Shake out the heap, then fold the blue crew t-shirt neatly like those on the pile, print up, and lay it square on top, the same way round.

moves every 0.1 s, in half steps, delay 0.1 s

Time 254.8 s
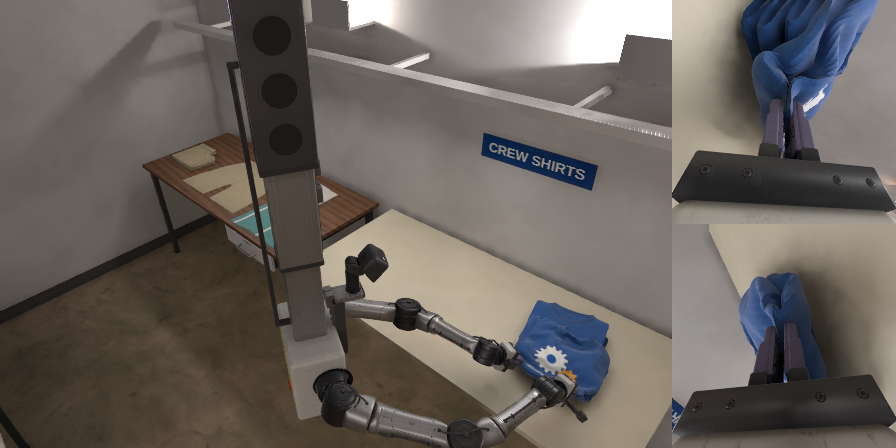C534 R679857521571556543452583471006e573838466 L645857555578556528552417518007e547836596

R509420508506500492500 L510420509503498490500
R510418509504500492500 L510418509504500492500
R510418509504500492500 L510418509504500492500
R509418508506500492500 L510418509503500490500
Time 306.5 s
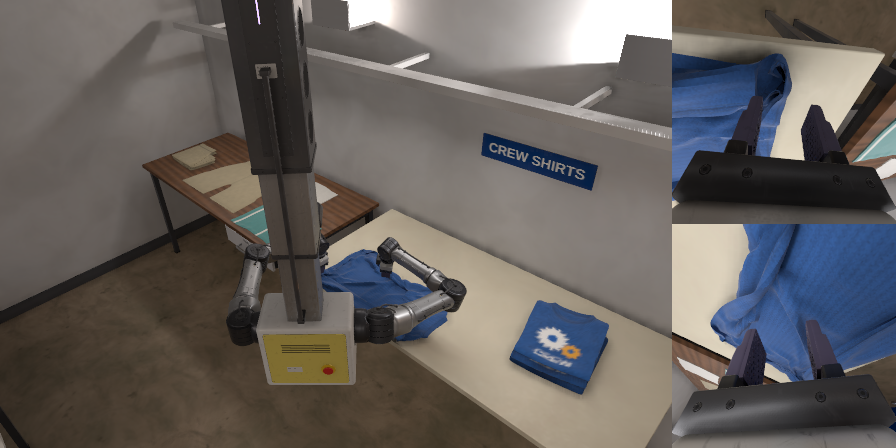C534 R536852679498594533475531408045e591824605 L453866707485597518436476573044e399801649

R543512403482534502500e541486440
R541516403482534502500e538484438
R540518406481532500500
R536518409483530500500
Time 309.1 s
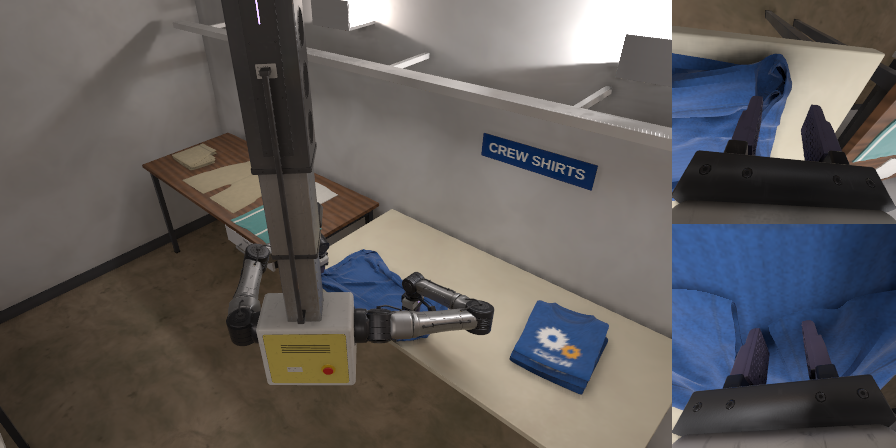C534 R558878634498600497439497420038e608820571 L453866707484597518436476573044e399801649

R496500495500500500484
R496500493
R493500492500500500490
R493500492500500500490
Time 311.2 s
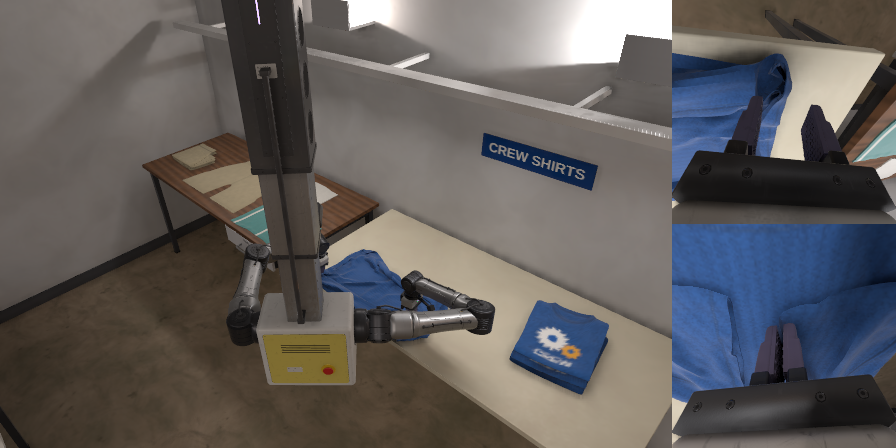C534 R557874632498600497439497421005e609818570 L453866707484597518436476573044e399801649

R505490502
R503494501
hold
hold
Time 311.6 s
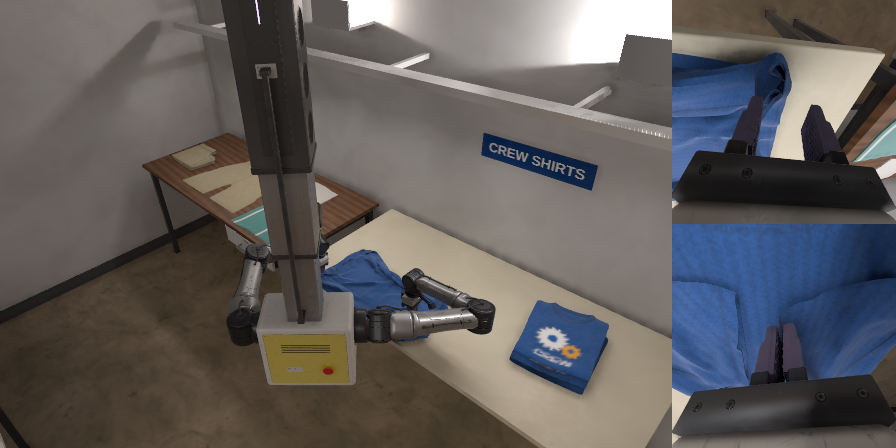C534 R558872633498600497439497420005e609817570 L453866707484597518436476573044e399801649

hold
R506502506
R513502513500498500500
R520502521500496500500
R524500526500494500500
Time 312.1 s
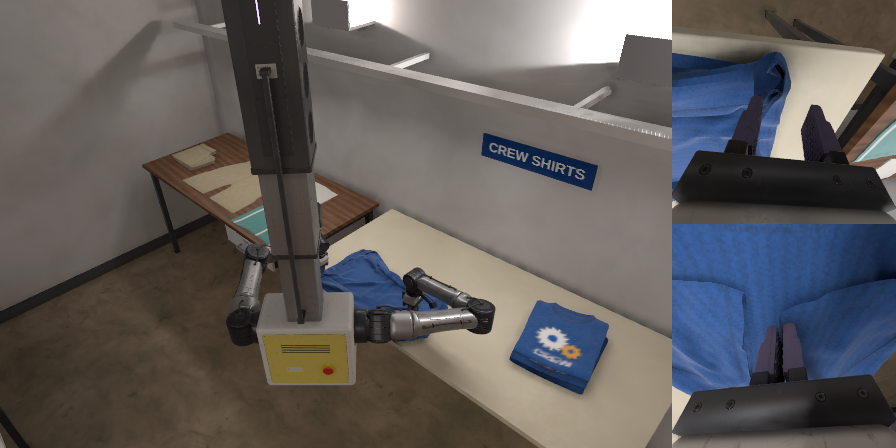C534 R559872635498600497440497420005e609818571 L453866707484597518436476573044e399801649

R524502528500494500500
R524502528502494499500
R524502528502494499500
R524502526500494500500
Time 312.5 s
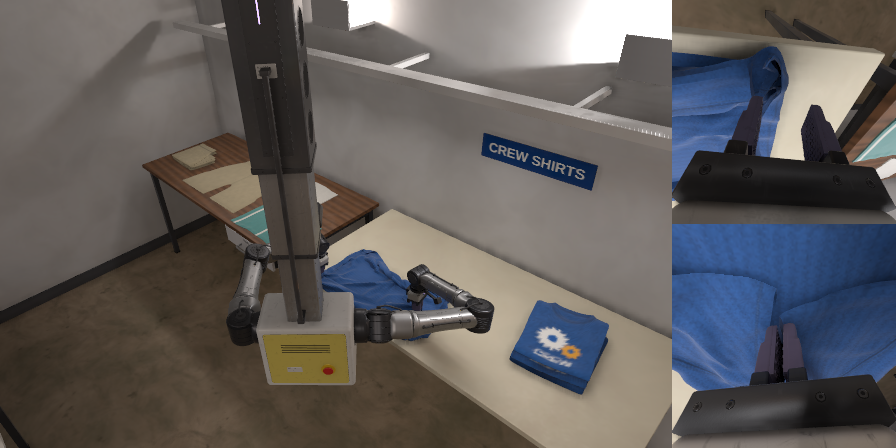C534 R565872640498600497444497417005e608818572 L453866707484597518436476573044e399801649

R520502521500496500500
R513500514500496500500
R507500508
hold
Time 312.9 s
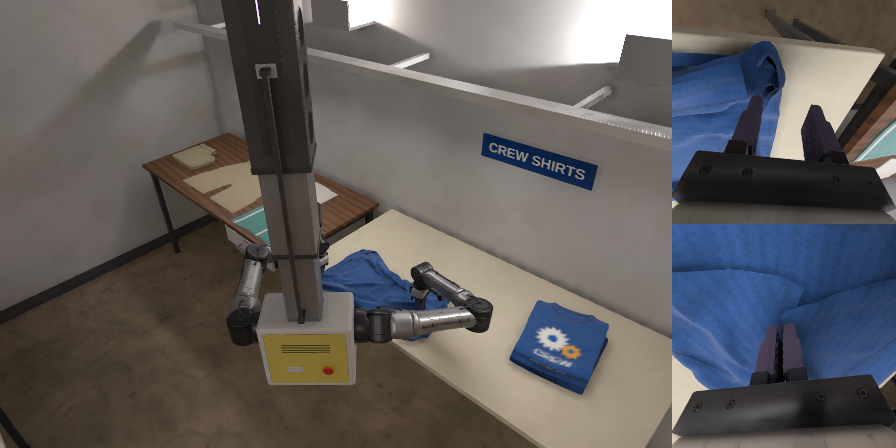C534 R568873644498600497446496416005e607819574 L453866707484597518436476573044e399801649

hold
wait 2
R503508501
R505516502500500500522
R508514510
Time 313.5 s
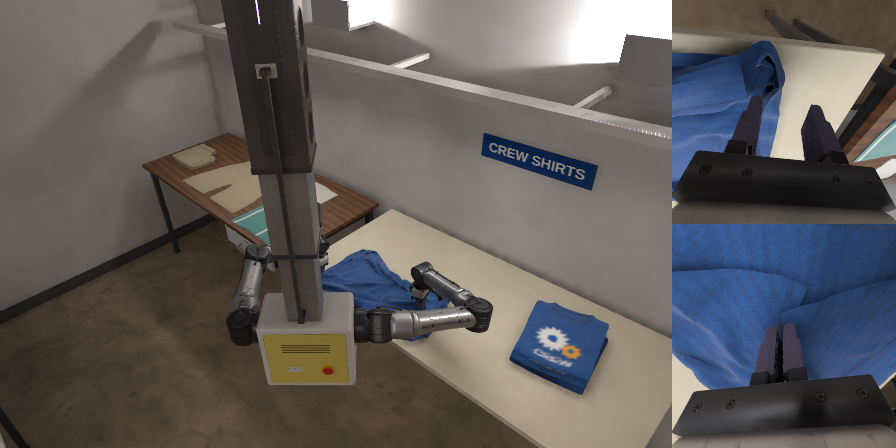C534 R568873645498600497446497416005e607819574 L453866707484597518436476573044e399801649

R512502515500500500528
R515486518
R517474518500500500530e501484508
R512460511e503480503
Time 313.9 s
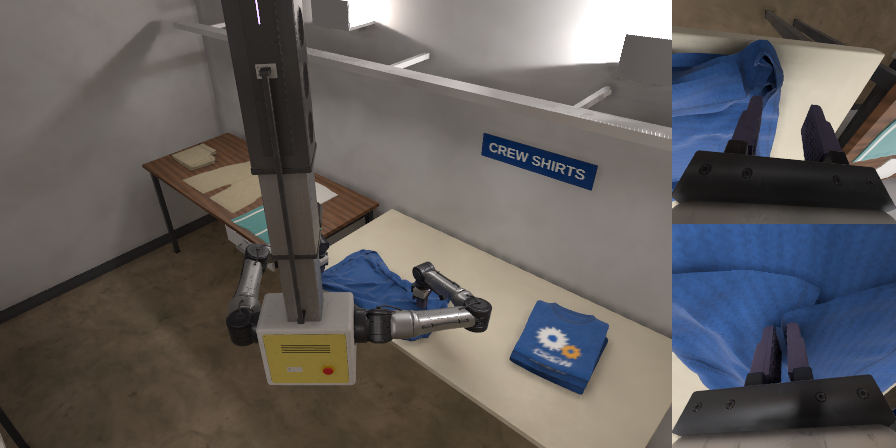C534 R571874647498600497446496416015e607820575 L453866707484597518436476573044e399801649

R510452503e503486497
R506468498e502492495
R502488499
hold
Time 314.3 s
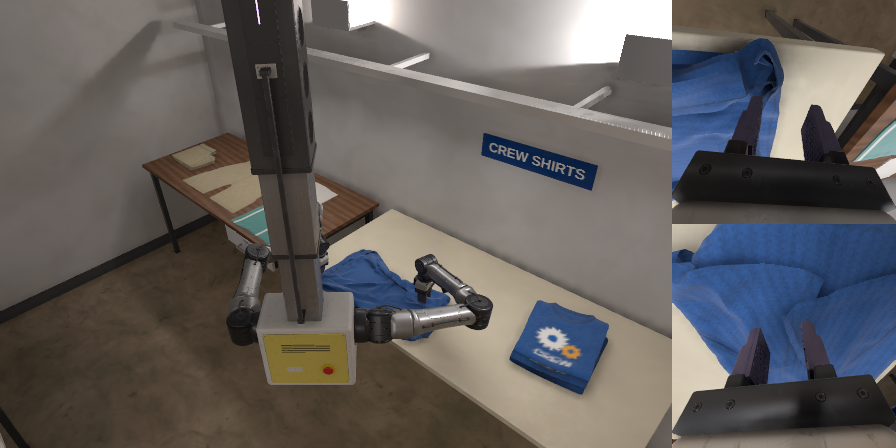C534 R573866649498600497446496416036e607817576 L453866707484597518436476573044e399801649

hold
R501500497502492499500
R502500495502482499500
R506502492502474499500
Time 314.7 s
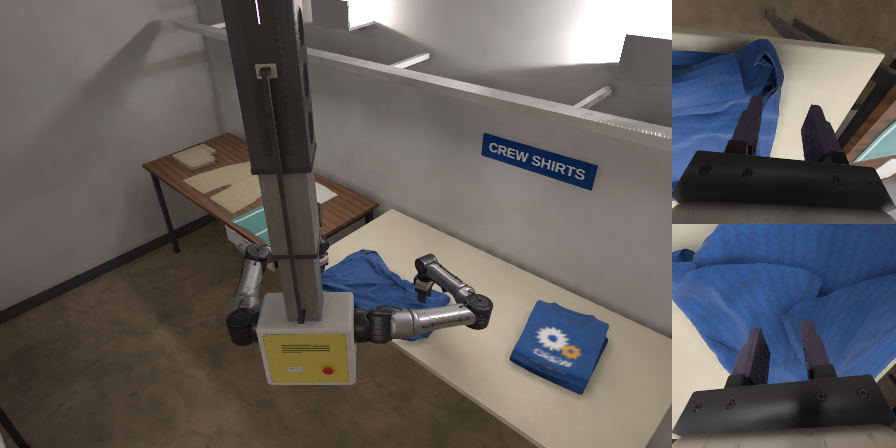C534 R573866649498600497448497415036e607817575 L453866707484597518436476573044e399801649

R505502490503468501500
R507500489503464501500
R507500489502464499500
R507500489502462499500
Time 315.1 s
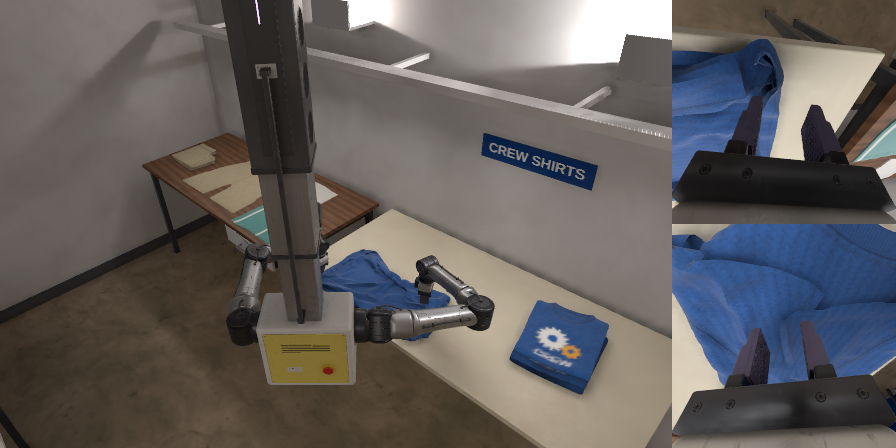C534 R574866647498600499468498405036e608815573 L453866707484597518436476573044e399801649

R507500489502462499500
R507500489502462499500
R507500489502462499500
R507500489501462502500
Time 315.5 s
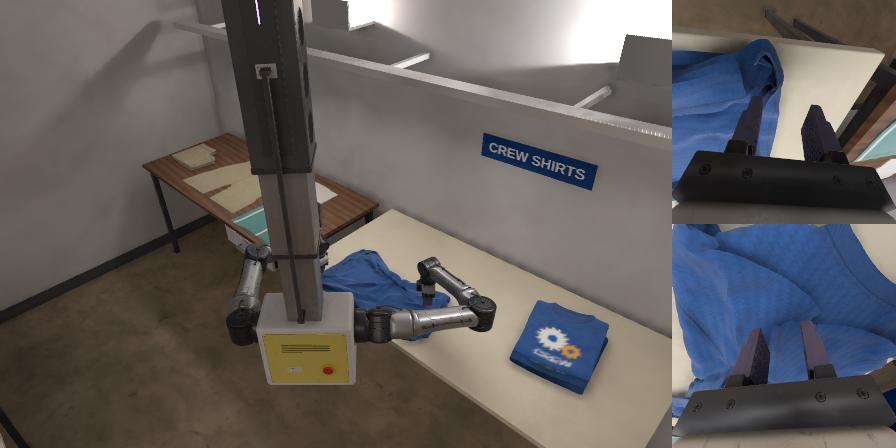C534 R575866644499600500495500400036e609814570 L453866707484597518436476573044e399801649

R507500489501462502500
R507500489502462499500
R506502487502462499500
R506502487503462501500
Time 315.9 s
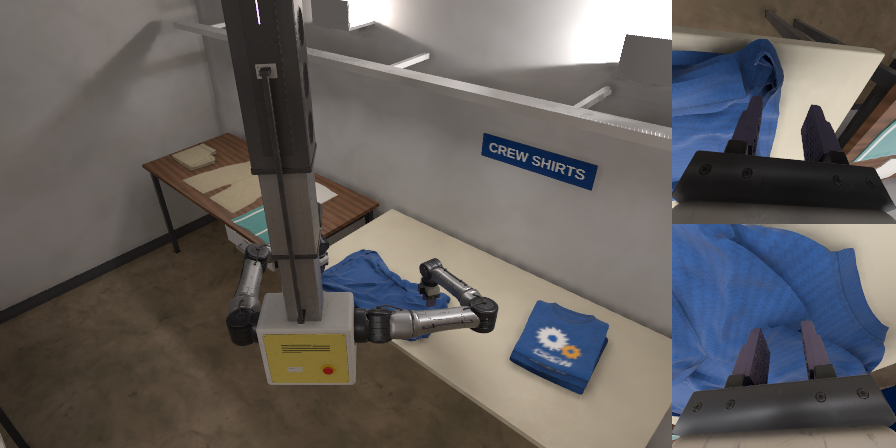C534 R577866642499600500523501403036e610813567 L453866707484597518436476573044e399801649

R507500489503462501500
R507498489502462499500
R505500490502464499500
R505500490503466501500
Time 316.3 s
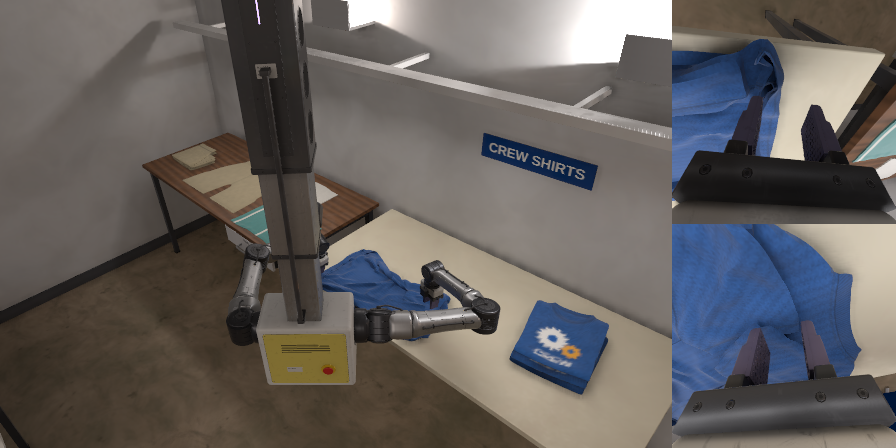C534 R578866640498600502549502413036e611811564 L453866707484597518436476573044e399801649

R505500490503468501500
R506500492500474500500
R504502494500480500500
hold
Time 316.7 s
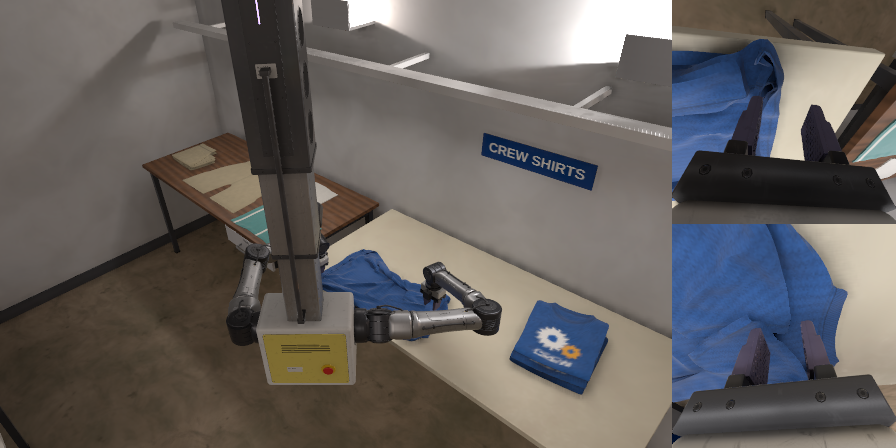C534 R579866637498600502568503427036e611810562 L453866707484597518436476573044e399801649

hold
hold
R499510504
R498524511
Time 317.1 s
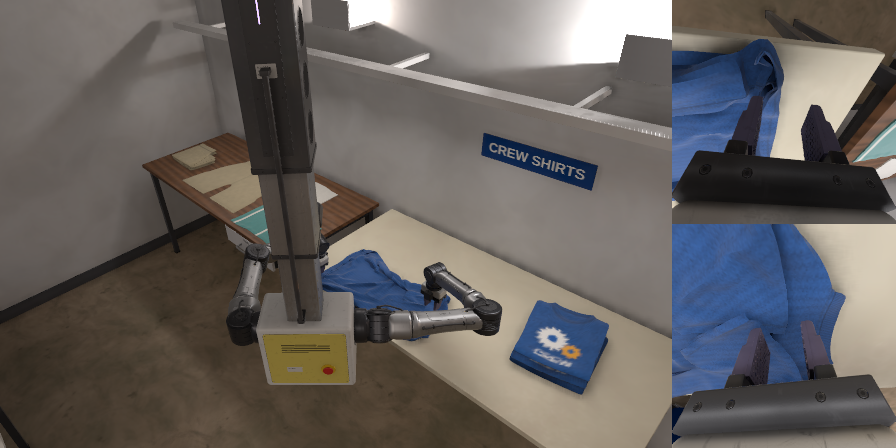C534 R579866637497600502571503430036e611809561 L453866707484597518436476573044e399801649

R496534514
R496536512
R499534504
R501530502
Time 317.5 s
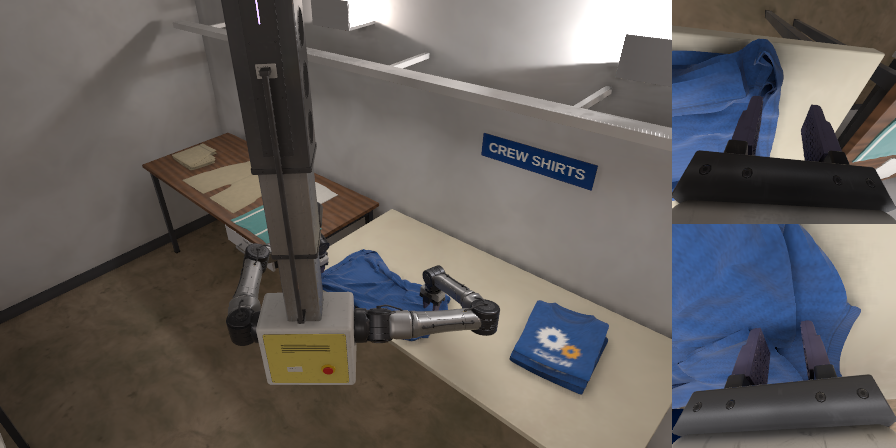C534 R579873640497600502571503430036e611812564 L453866707484597518436476573044e399801649

R500522500
R498518501
R500512500
R500506500500500500492
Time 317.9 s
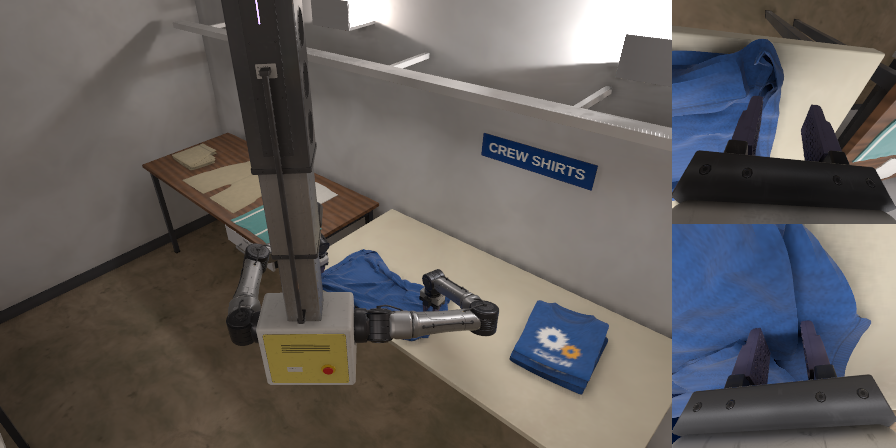C534 R579878640497600502571503430036e610814565 L453866707484597518436476573044e399801649

R499502503
R496500506500500500490
R494500506500500500490
R492500507500500500490 L500500500
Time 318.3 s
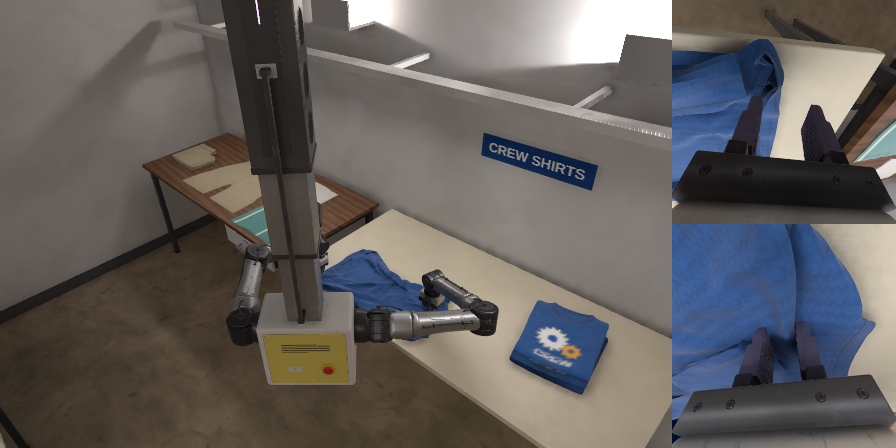C534 R578878641497600502571504430025e610815565 L453866707484597518436476573044e399801649

R492500507500500500490
R494500506500500500492
R494500506500500500492
R495500504
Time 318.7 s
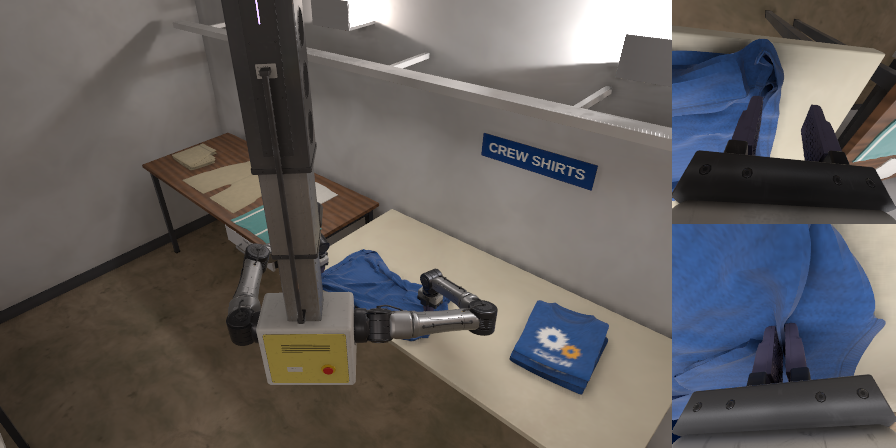C534 R577878642497600502571504430005e610816567 L453866707484597518436476573044e399801649

R497500503500500500495
hold
hold
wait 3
R499494498
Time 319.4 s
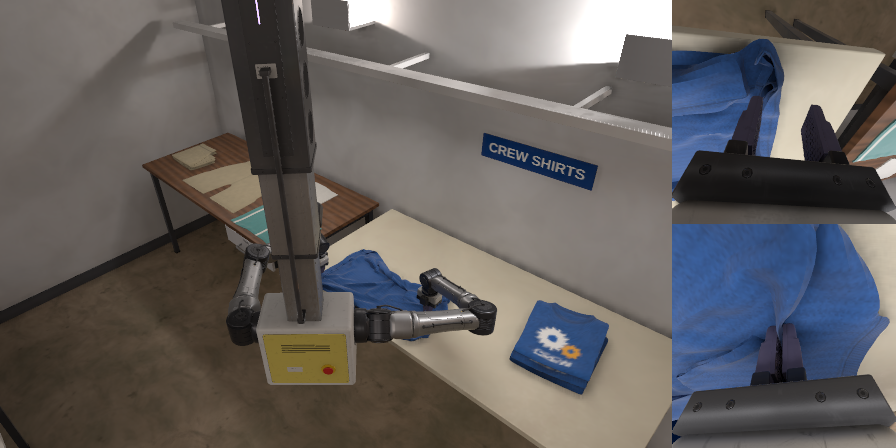C534 R576878642497600502571504430003e609816568 L453866707484597518436476573044e399801649

R496486495
R494476494
R494472494
R494468496
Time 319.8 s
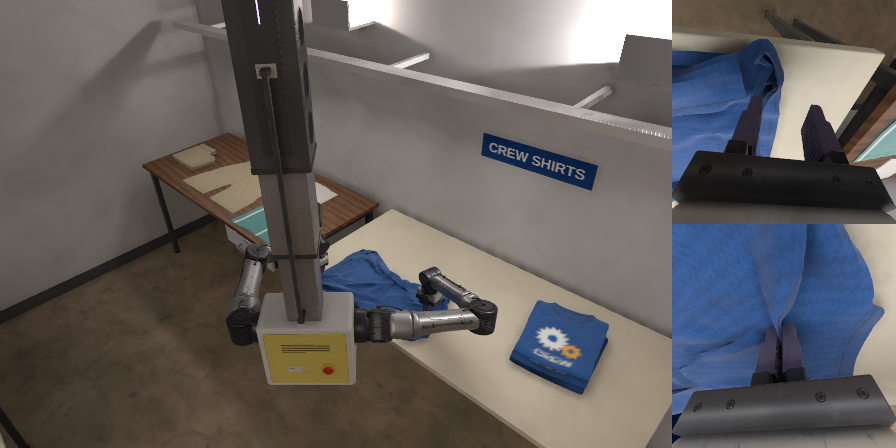C534 R575875641497600502571503430003e610815567 L453866707484597518436476573044e399801649

R494468496
R494476496
R496484495
hold
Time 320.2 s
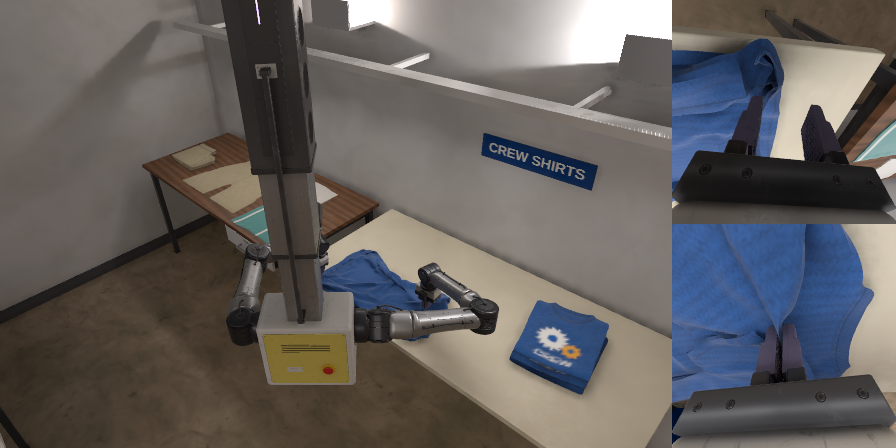C534 R574869641497600502571504430003e610813566 L453866707484597518436476573044e399801649

R500496500
hold
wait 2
R497490497
R496480493
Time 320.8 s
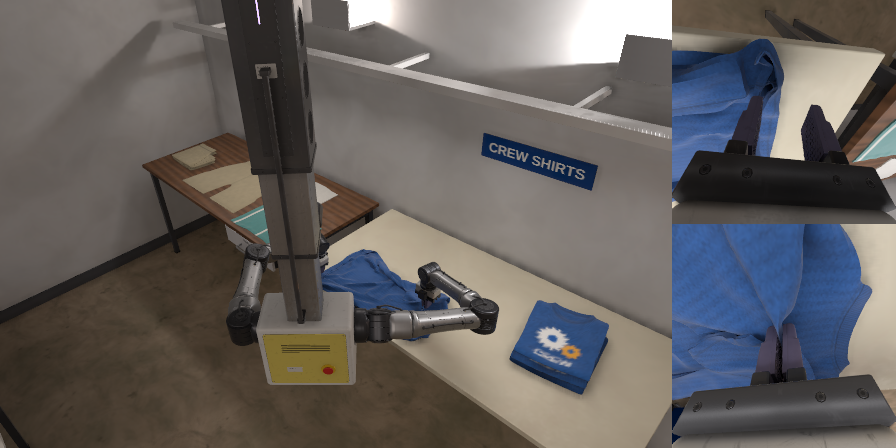C534 R574868640497600502571504430003e610813566 L453866707484597518436476573044e399801649

R493472492
R490472489
R487476486
R484482484
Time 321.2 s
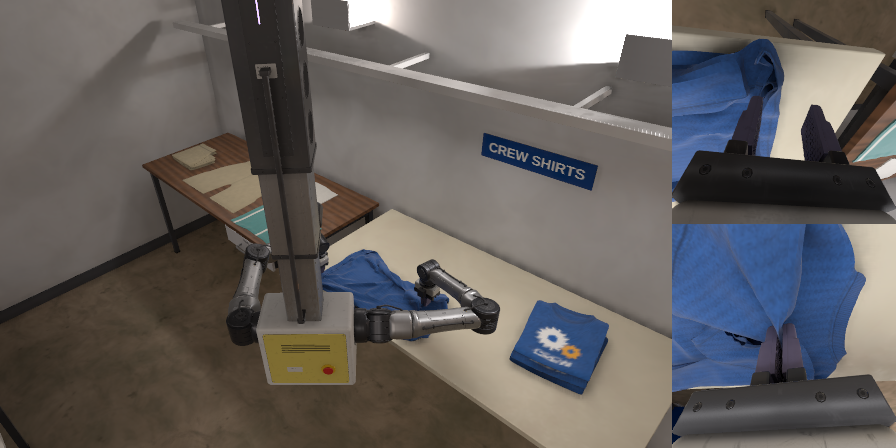C534 R573864639497600503571504430003e611811565 L453866707484597518436476573044e399801649

R483490482
R483496481
R480500479
R477502476
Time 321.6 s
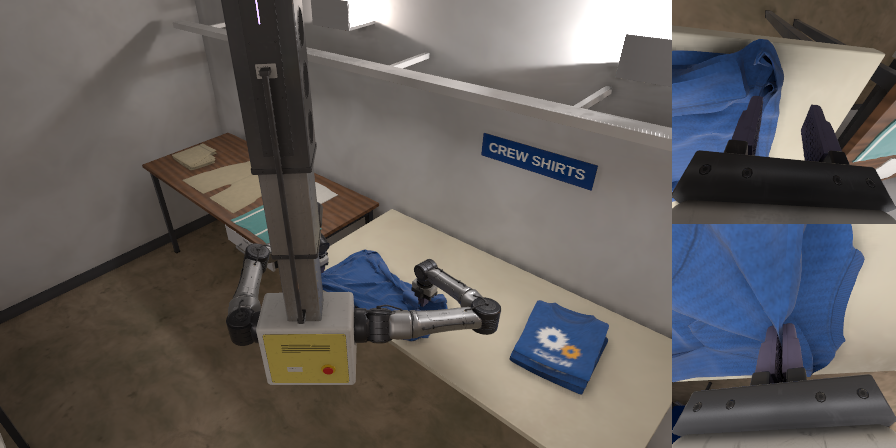C534 R569861636497600502571504430003e611810563 L453866707484597518436476573044e399801649

R476504474
R479506476
R483506481
R487504486
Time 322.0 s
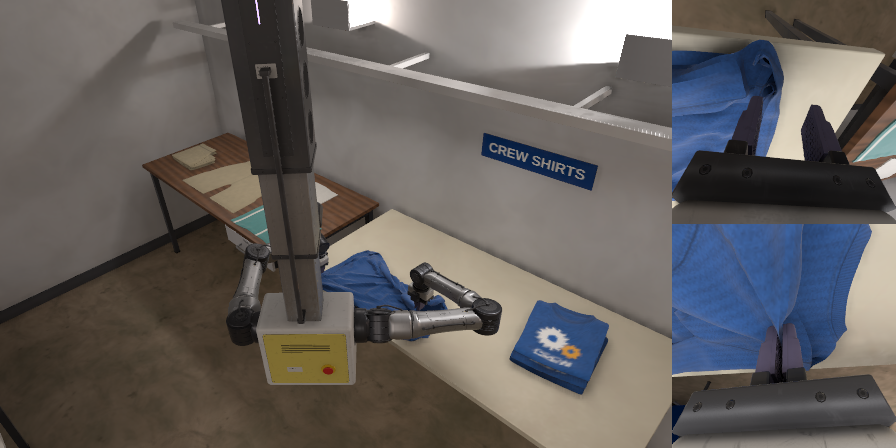C534 R564861630497600502571504430003e611809561 L453866707484597518436476573044e399801649

R493502492
R497500497
hold
hold
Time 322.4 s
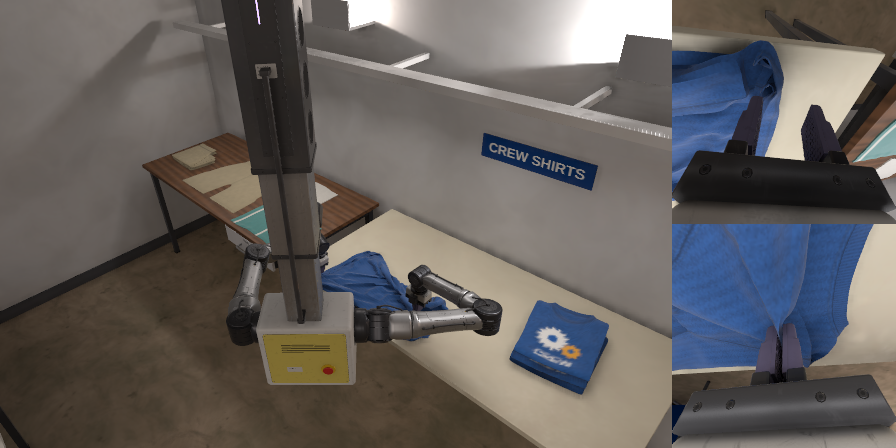C534 R562862628497600502571504430003e611809561 L453866707484597518436476573044e399801649

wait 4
R499506498
R499514498
R497524497
R497530497
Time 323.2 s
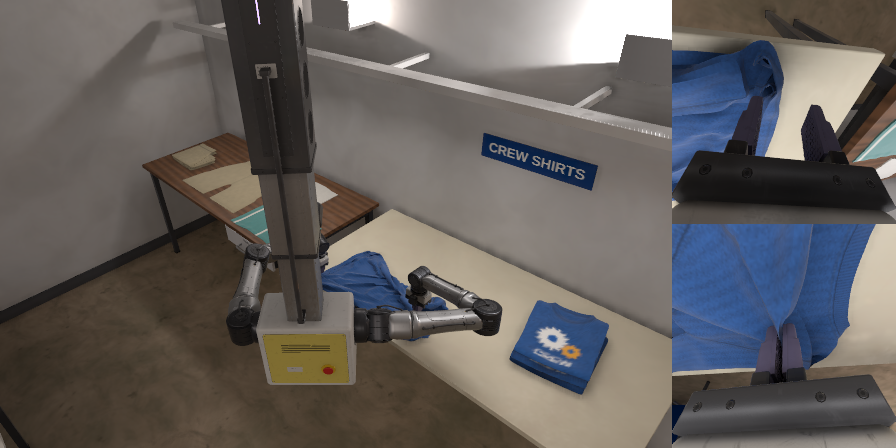C534 R562864628497600502571504430003e611809561 L453866707484597518436476573044e399801649

R497530497
R497530497
R497530497
R497530497
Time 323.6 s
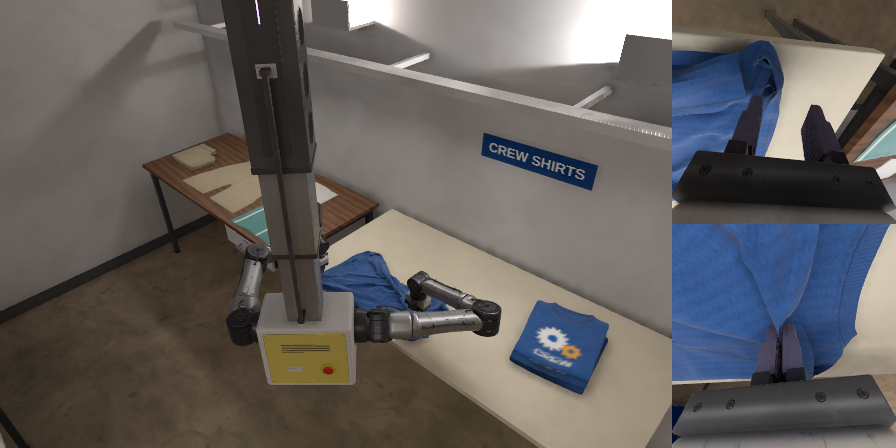C534 R562870627497600502571504430003e611811561 L453866707484597518436476573044e399801649

R497524497
R497518497
hold
R500502500
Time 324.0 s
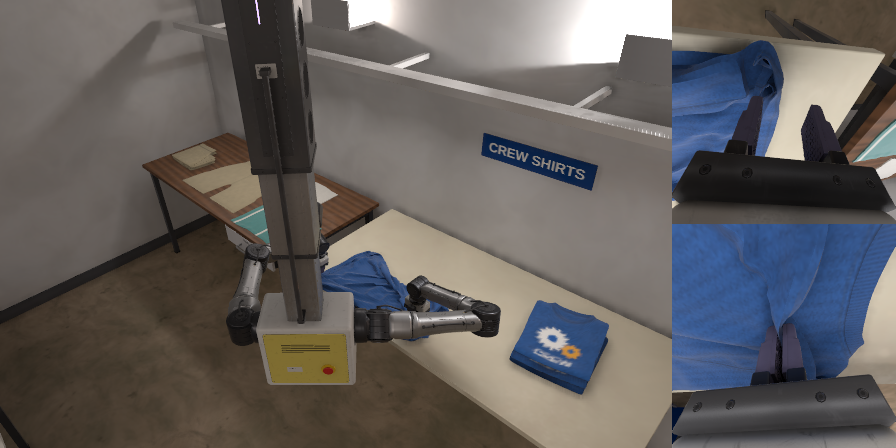C534 R561875627497600502571504430003e611813562 L453866707484597518436476573044e399801649

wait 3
R502500499500500500511
R503500497500500500525
R508500491
R511500488500500500530
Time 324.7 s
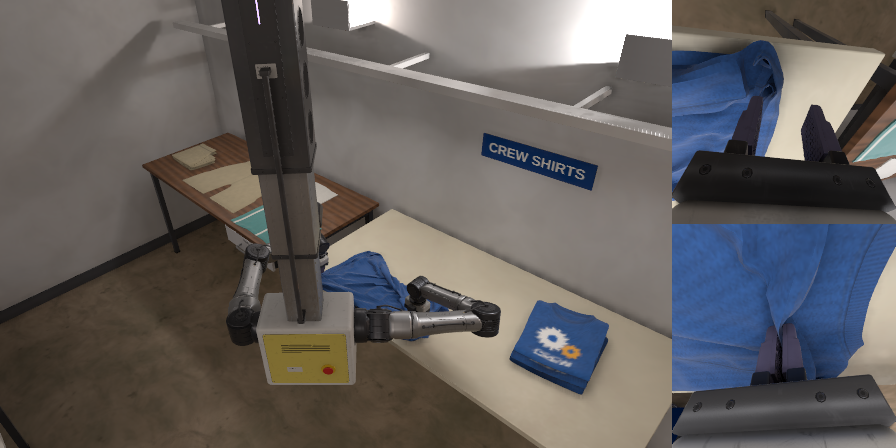C534 R561875627497600502571504430003e611812561 L453866707484597518436476573044e399801649

R511498488
R508494491
R504484494
R505474496
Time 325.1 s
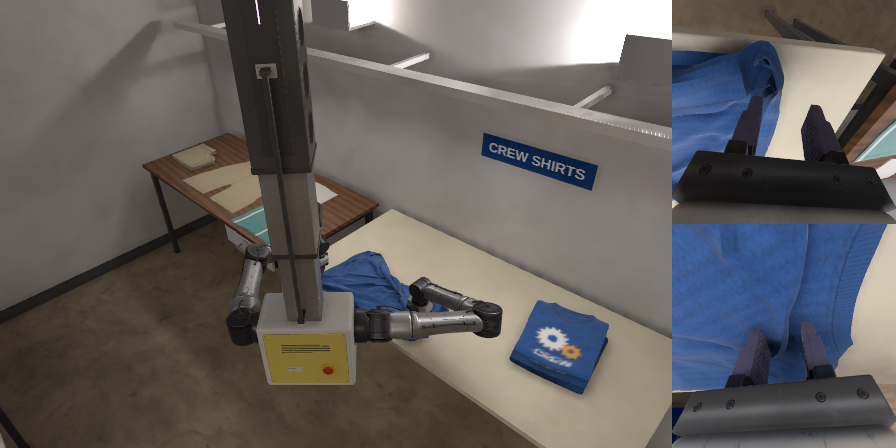C534 R563874624497600502571504430036e611810559 L453866707484597518436476573044e399801649

R506464498
R507456502
R504454507
R501454510500498500504
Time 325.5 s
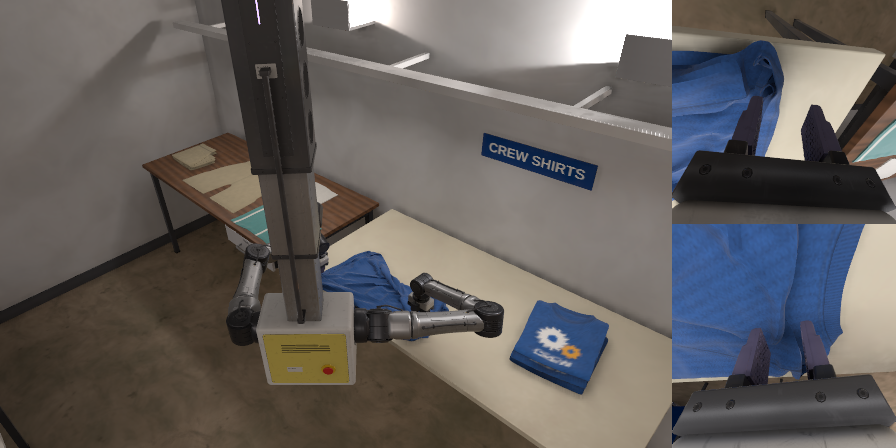C534 R564867624497600502571504430036e612807557 L453867707484597518436476573044e399801649

R499454515
R498456520500500500500
R496466520
R497476516
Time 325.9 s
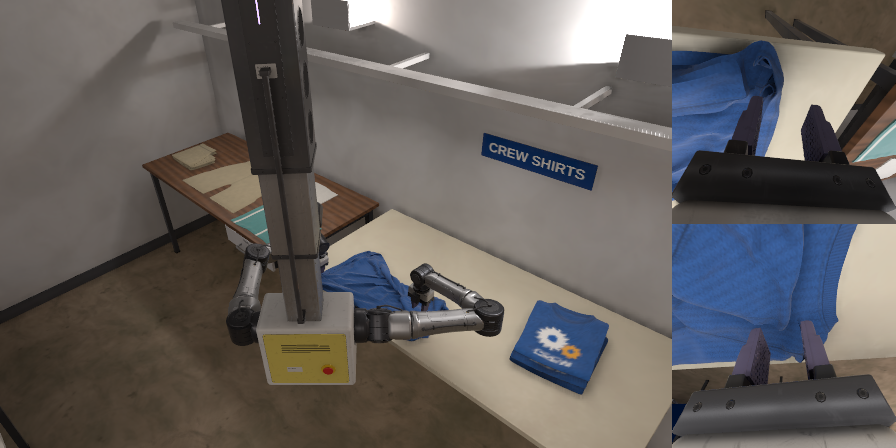C534 R564858627497600503571504430040e612807558 L453866707484597518436476573044e399801649

R499488509
hold
hold
hold
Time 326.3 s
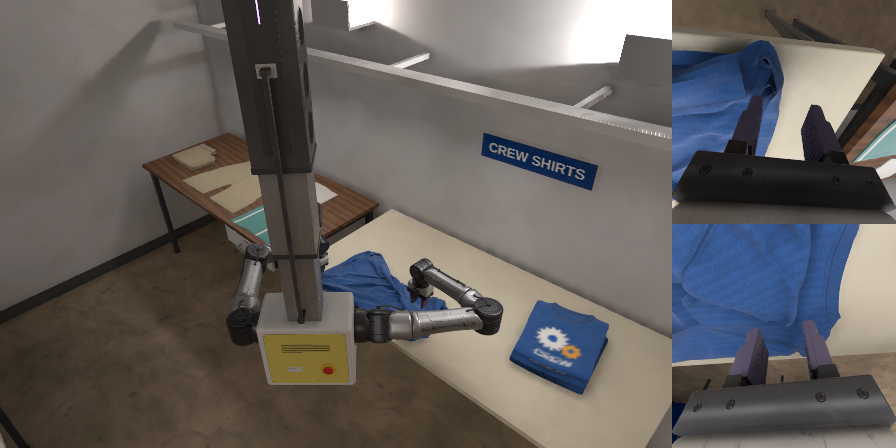C534 R564854629497600503571504430040e611808560 L453866707484597518436476573044e399801649

hold
B500500503
B500500513
B500500527
B500500542
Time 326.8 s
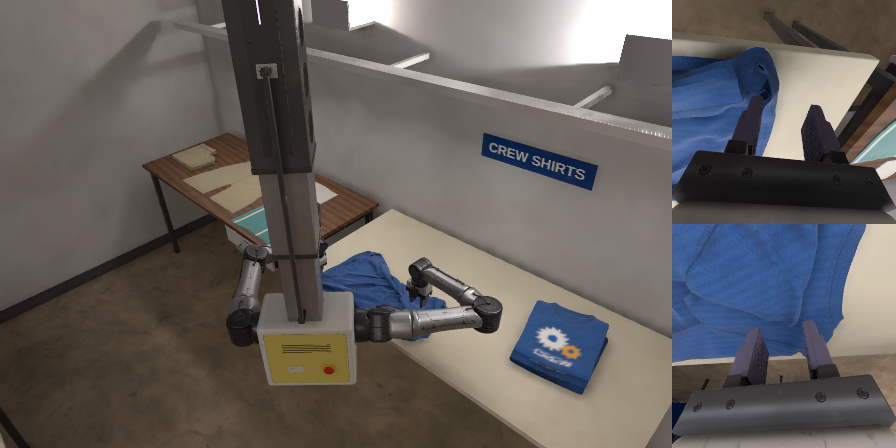C534 R562854631497600502573504432040e611808562 L450867707484597518434476571044e398801648

R496500501 B500500554
B500500564
B500500571
B500500576
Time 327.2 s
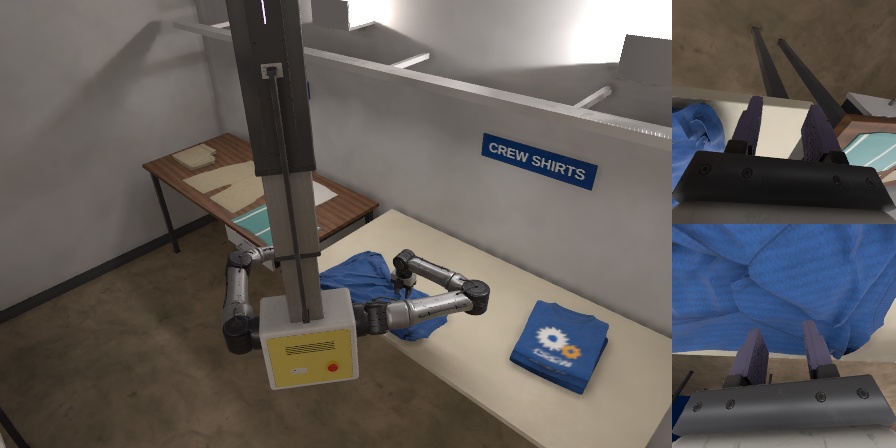C534 R546854647497600502583504445040e607808585 L423866703481597515423476560044e383801638

B500500576
B500500574
B500500568
B500500560
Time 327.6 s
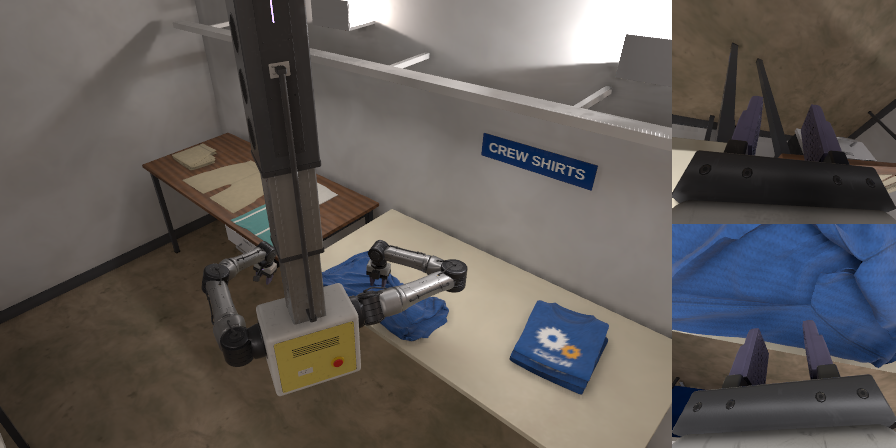C534 R521854663497600501593504464040e594808616 L388866692479597511412476541044e364801619

B500500550
B500500537
B500500522
hold
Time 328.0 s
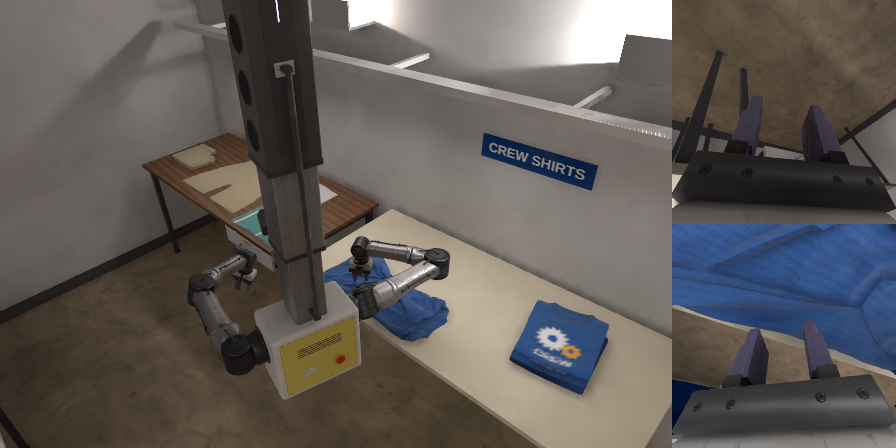C534 R504854670497600501597504477040e581808635 L369866681477597508407476529044e353801603

hold
hold
hold
hold
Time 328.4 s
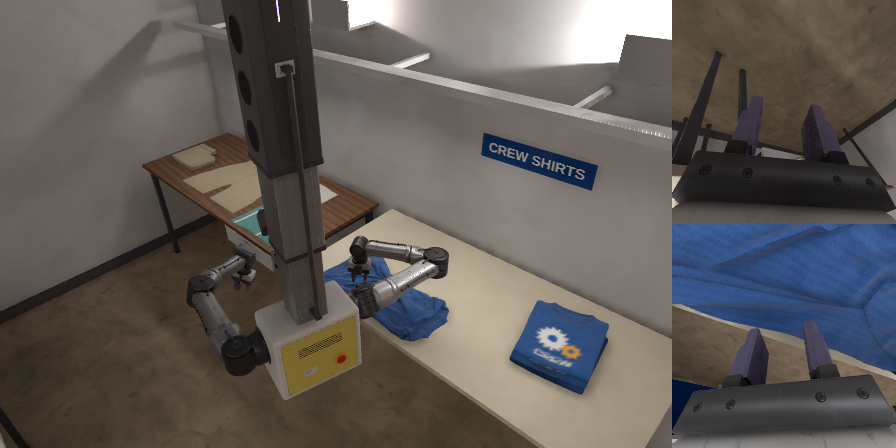C534 R504854671497600501597504477040e580808637 L369867680477597507407476529044e353801602

R501500510500508500500
R505500520500518500503
R506500530500526500500
R505500534500530500500
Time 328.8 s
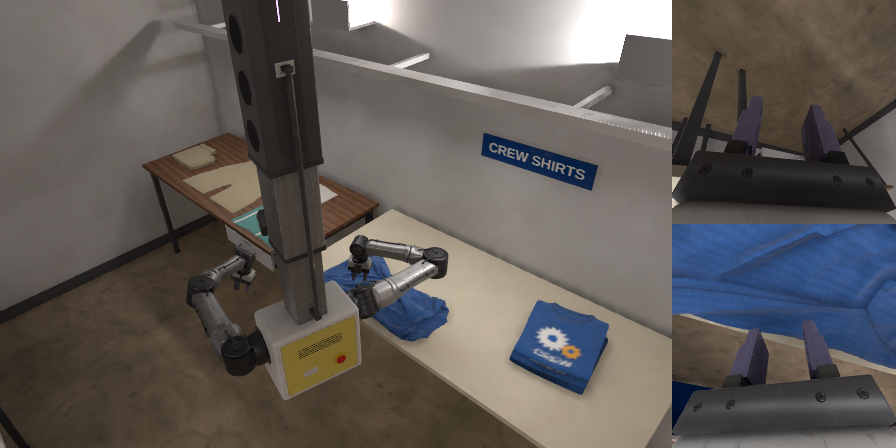C534 R504854673497600501595504469040e580808637 L368866680477597507407476529044e353801602

R505500539500534500500 L500500500
R508502542500536500500
R508502542500536500500
R508500542499536498500
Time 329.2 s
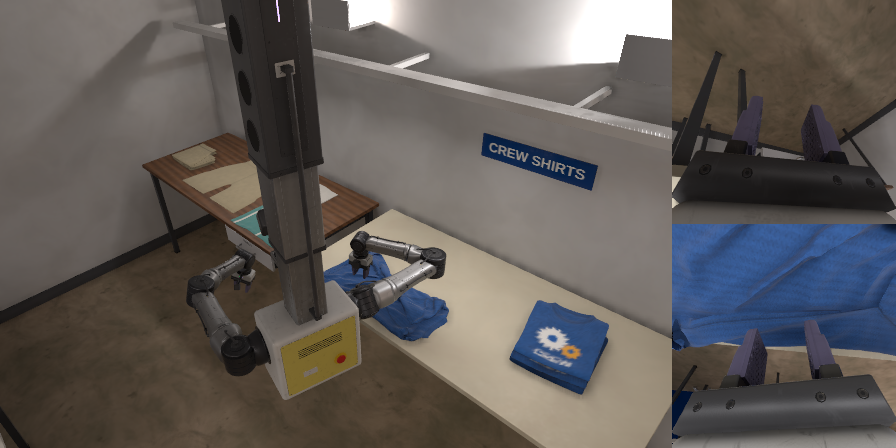C534 R506855682497600501584504447043e578810639 L368866680477597507407476529044e353801602

R508500542499536498500
R506500542500536500504
R506500542500536500500
R508500542500536500505
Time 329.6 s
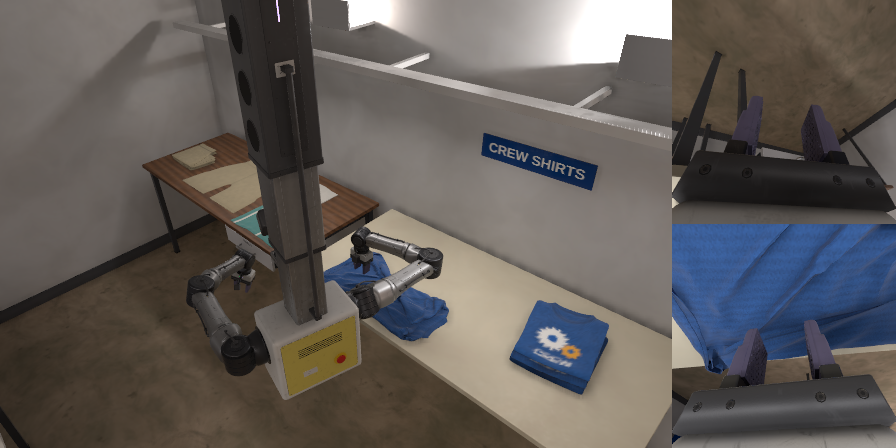C534 R507855690498600502568503426043e575812642 L368866680477597507407476529044e353801602

R508500542500536500500
R508500542500536500500
R505502540500536500500
R507502540500536500500
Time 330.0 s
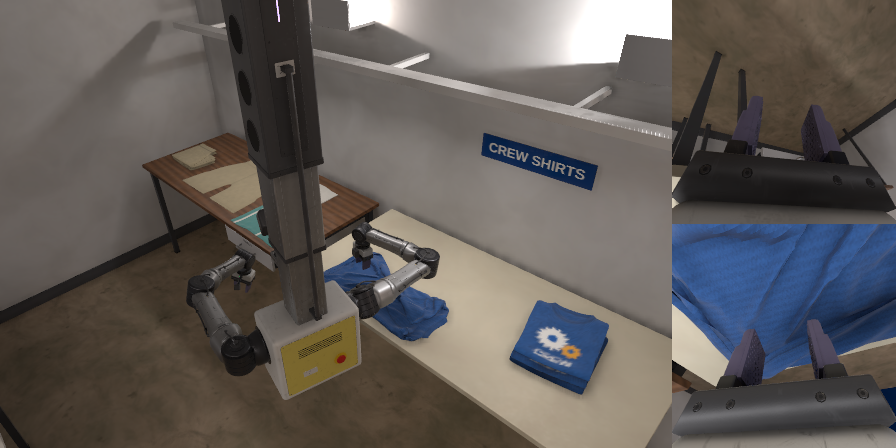C534 R509855699498600502546502411048e572814645 L368867680477597507407476529044e353801602

R508502542500536500500
R508500542500536500504
R506500542500538500500
R506500542499538498505
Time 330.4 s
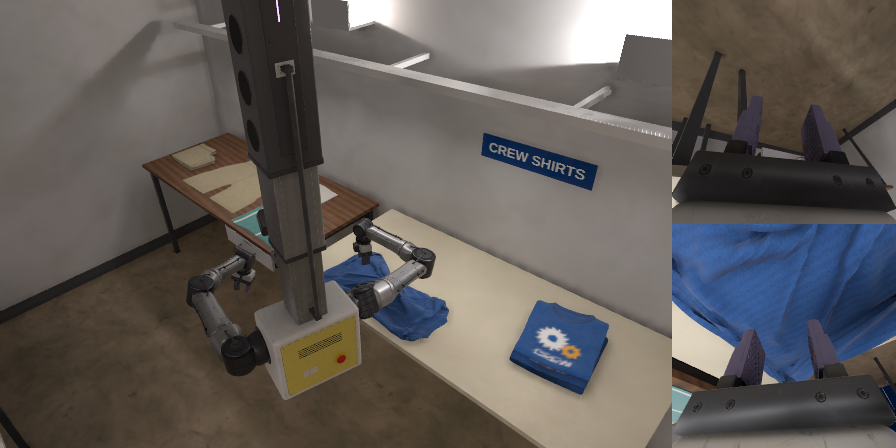C534 R510855708498600502521502402048e568816648 L368867680477597507407476529044e353801602

R508502542499536498500
R508500542500536500503
R507500540500536500500
R507500540500536500500
